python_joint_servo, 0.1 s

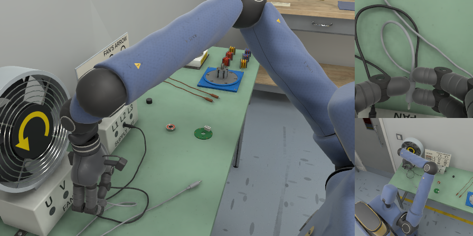R joints 137 -4 -103 94 -68 45 78, 588 267 911, 0 1 -100, -40 91 0, 2, tips 0 -16 158, 15 7 160, -15 9 160. Torso joints 321. Base. Camera 121 551 1517, 50 -65 -57, -80 -60 -1
arm.servo_j([2.384, -0.063, -1.801, 1.646, -1.195, 0.779, 1.353])
arm.gripper.move(0.002)
arm.move_thumb(0.000, -0.016, 0.158)
arm.move_index(0.015, 0.007, 0.160)
arm.move_middle(-0.015, 0.009, 0.160)
torso.move(0.321)
base.move(0.000, 0.000, 0.000)

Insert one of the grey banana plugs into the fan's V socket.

arm.servo_j([2.373, -0.074, -1.820, 1.636, -1.171, 0.762, 1.419])
arm.gripper.move(0.000)
arm.move_thumb(0.000, 0.006, 0.142)
arm.move_index(0.015, -0.011, 0.147)
arm.move_middle(-0.015, -0.011, 0.146)
torso.move(0.322)
